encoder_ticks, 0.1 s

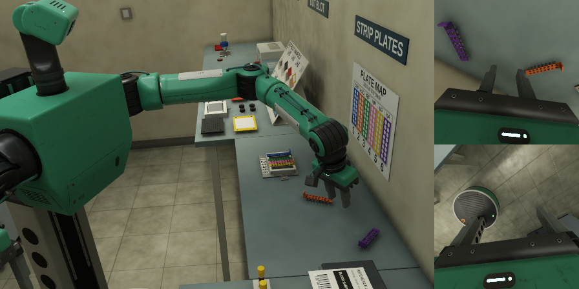R joints -32 85 62 127 -75 115 -143, 351 -467 250, 0 0 -100, 0 -100 0, 110. L joints 92 29 -99 73 79 -87 -76, 737 228 70, 13 23 -97, -85 53 1, 38. Torso joints 633. Base. Camera 855 -670 694, -41 79 -45, 90 42 -9
1679,3020,2750,3491,1197,3362,419,110,3090,2373,923,2882,2948,1063,1179,38,633,0,0,2048

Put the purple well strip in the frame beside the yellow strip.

1680,3019,2751,3492,1197,3362,419,110,3078,2254,923,2723,2929,1048,1209,38,633,0,0,2048
